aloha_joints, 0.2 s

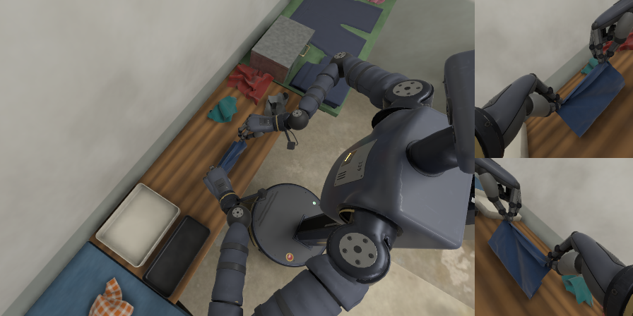R joints 52 46 -89 131 -11 -57 82, 456 -28 126, 41 30 -86, 77 39 50, 0, tips 15 40 125, 26 48 125, 7 50 127, -10 43 56, -22 42 51. L joints 63 69 -101 132 -19 -36 96, 461 151 127, 41 -30 -86, -77 39 -50, 0, tips 15 -41 125, 26 -48 125, 6 -49 126, -10 -43 56, -22 -42 51. Torso joints 716. Base. Camera 311 347 876, 14 -35 -92, -85 -52 7
[1.105, 1.211, -1.758, 2.300, -0.335, -0.623, 1.670, 0.00, 0.015, -0.041, 0.125, 0.026, -0.048, 0.125, 0.006, -0.049, 0.126, -0.010, -0.043, 0.056, -0.022, -0.042, 0.051, 0.916, 0.796, -1.561, 2.278, -0.200, -0.990, 1.428, 0.00, 0.015, 0.040, 0.125, 0.026, 0.048, 0.125, 0.007, 0.050, 0.127, -0.010, 0.043, 0.056, -0.022, 0.042, 0.051, 0.716, 0.000, 0.000, 0.000]

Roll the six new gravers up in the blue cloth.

[1.260, 1.146, -1.809, 2.260, -0.014, -0.668, 1.523, 0.00, 0.018, -0.065, 0.115, 0.020, -0.037, 0.120, 0.004, -0.037, 0.119, -0.011, -0.043, 0.056, -0.021, -0.041, 0.052, 1.041, 0.767, -1.564, 2.219, 0.049, -1.006, 1.391, 0.00, 0.018, 0.065, 0.115, 0.021, 0.037, 0.120, 0.005, 0.036, 0.119, -0.010, 0.043, 0.056, -0.021, 0.041, 0.052, 0.716, 0.000, 0.000, 0.000]
